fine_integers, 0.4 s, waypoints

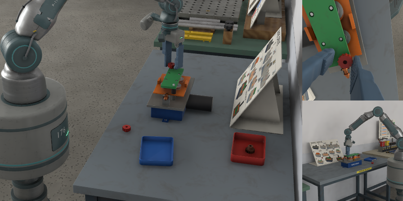R 478 357 147, 1 0 -100, -87 49 0, 40. Base. Camera 867 -1450 941, -22 86 -46, 97 25 2
47839,35674,14668,-15752,27085,-13,4041,0,0,0

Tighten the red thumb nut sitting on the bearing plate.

47823,34096,14690,-26691,16528,-1,4040,1,-59,-1
